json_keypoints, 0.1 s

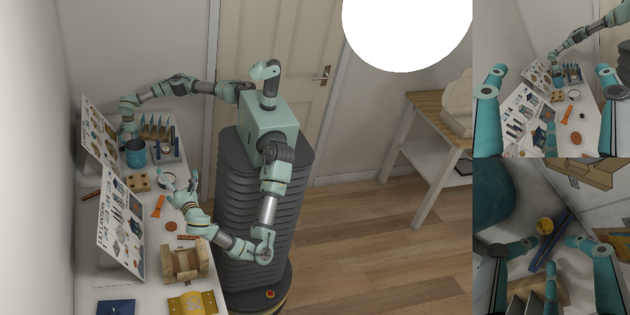R 564 -475 32, -1 0 -100, 30 -95 -1, 49, tips 0 -33 146, 29 16 146, -28 16 147. L 441 204 368, 17 -98 -7, -96 -18 22, 142, tips 0 82 147, 71 -41 147, -71 -41 147. Base. Camera 625 1348 1491, -26 -72 -65, -96 27 9
{"right": {"points": [564.5, -475.6, 151.8, 553.2, -441.9, 32.1, 574.1, -508.1, 31.6], "thumb": [0.0, -32.7, 146.4], "index": [28.7, 16.3, 146.2], "middle": [-28.1, 16.2, 146.8]}, "left": {"points": [420.6, 321.7, 376.3, 362.9, 189.2, 385.7, 518.4, 218.0, 350.2], "thumb": [0.0, 82.0, 146.6], "index": [71.1, -41.0, 146.5], "middle": [-71.1, -41.0, 146.5]}, "base": [0.0, 0.0, 0.000]}

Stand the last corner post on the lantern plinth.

{"right": {"points": [564.3, -476.0, 137.9, 553.2, -442.4, 18.1, 574.1, -508.7, 17.7], "thumb": [0.0, -32.8, 146.4], "index": [28.8, 16.3, 146.2], "middle": [-28.3, 16.2, 146.8]}, "left": {"points": [420.6, 321.6, 376.2, 362.8, 189.1, 385.7, 518.4, 217.9, 350.2]}}
